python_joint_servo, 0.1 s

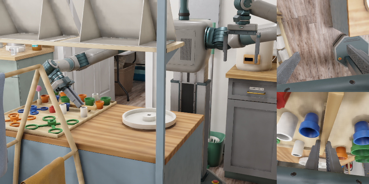R joints 45 57 -38 79 -71 88 101, 603 -379 39, -1 70 -71, -100 -1 0, 15. L joints 123 71 -93 121 -66 108 -127, 427 400 304, 0 0 -100, 0 -100 0, 128. Torso joints 720. Base. Camera 2226 708 618, -88 -41 -26, -42 91 0
right.servo_j([0.791, 0.997, -0.664, 1.379, -1.231, 1.542, 1.767])
right.gripper.move(0.015)
left.servo_j([2.151, 1.246, -1.627, 2.113, -1.145, 1.890, -2.209])
left.gripper.move(0.128)
torso.move(0.720)
base.move(0.000, 0.000, 0.000)

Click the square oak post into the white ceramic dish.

right.servo_j([0.828, 1.030, -0.660, 1.504, -1.244, 1.549, 1.825])
right.gripper.move(0.000)
left.servo_j([2.151, 1.247, -1.627, 2.114, -1.145, 1.890, -2.210])
